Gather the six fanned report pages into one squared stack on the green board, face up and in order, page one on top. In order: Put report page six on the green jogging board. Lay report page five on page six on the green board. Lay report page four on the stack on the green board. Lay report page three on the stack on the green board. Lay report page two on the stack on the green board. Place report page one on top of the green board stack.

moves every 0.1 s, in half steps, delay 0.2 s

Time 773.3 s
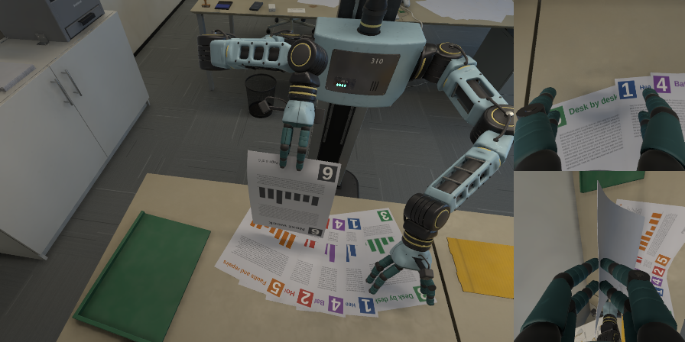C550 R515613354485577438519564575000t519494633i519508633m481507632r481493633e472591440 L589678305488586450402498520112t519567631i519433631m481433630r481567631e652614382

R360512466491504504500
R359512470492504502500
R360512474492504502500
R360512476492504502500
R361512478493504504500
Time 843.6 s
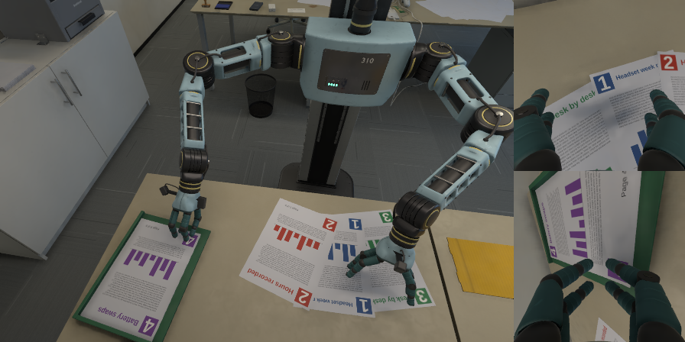C550 R446681348480579442526562574016t519484631i519516632m481516631r481484631e457611452 L578679309476586455411499545112t519574626i519426626m481426626r481575626e647615384

hold
R527490503502498498500t500495500i500504500m500504500r500496500 L508500500500498500500t500505497i500495497m500495497r500505497
R552482503505494495500t500484500i500516500m500516500r500484500 L512502500500494500500t500518488i500482488m500482488r500518488
R587472504511492492500t500473500i500527500m500527500r500473500 L520506498500490500500t500519487i500481487m500481487r500519487
R613466503514488489500t500466500i500535500m500535500r500465500 L526508497500488500500
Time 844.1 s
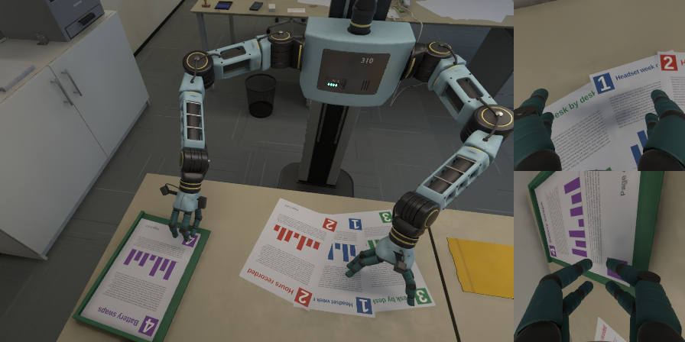C550 R448680348482580442526561575026t519478631i519521632m481521632r481479632e457611452 L578679309476586454410499544112t519581622i519420623m481420623r481580623e647615384

R634468505516486487500t500467500i500536499m500536499r500464499 L530510496500488500500
R642472505516484487500i500526499m500527499r500474499 L529510494500486500500i500496497
R646478504517484484500t500487499e516486460 L529510494500486500500
R648486506517484484500t500495499i500506499m500506499e523488454 L529510494500486500500
R650492505517484484500e529490445 L531510493498486500500m500499499
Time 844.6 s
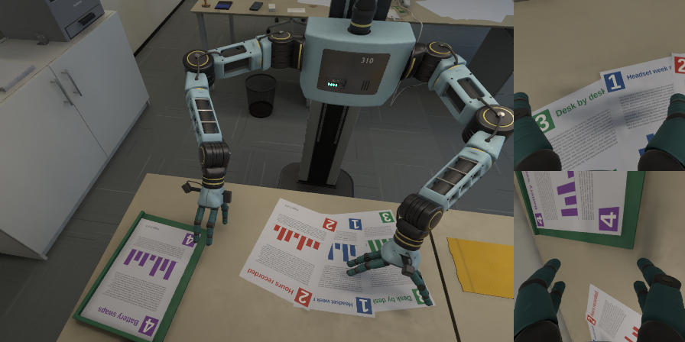C550 R476674348495586450523550584112t519435631i519565632m481565631r481435631e458609449 L584682308481586453407499536112t519593614i519405613m481407614r481594613e649616385

R648496506517484484500e531490444 L532510495498486500500
R648498506517484484500e536494439 L532510495500484500500
R648498506517484484500 L530510496500484500500
R646498506517484484500 L529510494500486498500
R646498506517484484500 L529510494500486498500
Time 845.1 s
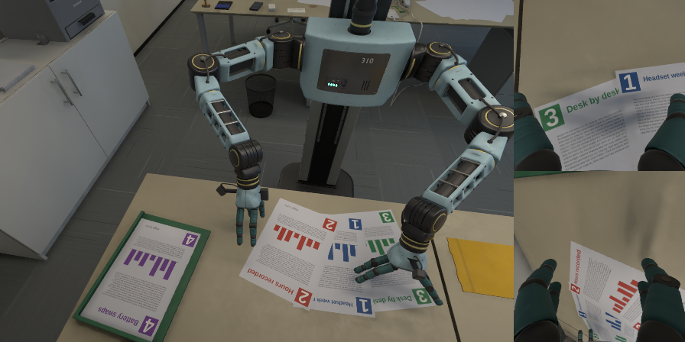C550 R502674349507591459519539590112t519434631i519566631m481566631r481434631e464607438 L589684306485586451404499527112t519593614i519405613m481407614r481594613e651617385

R648498506517484484500 L529510494500486500500
R648500506517484484500 L529510494500486500500
R648502504517484484500 L528508496500486500500
R646504506517484484500 L522506497
R646506506517484484500 L514504499500492500500
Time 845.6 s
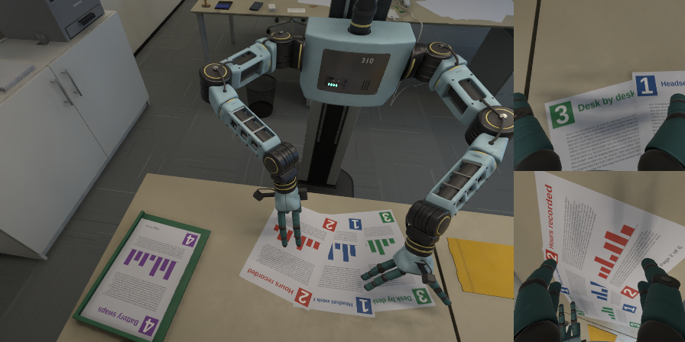C550 R531674350520594472513526596112t519434631i519566631m481566631r481434631e475608426 L595686305490586450402499518112t519593614i519405613m481407614r481594613e652617385

R646508506515484485500
R646512504515484485500
R644516505515486485500
R644520507515486485500
R644522507515486485500
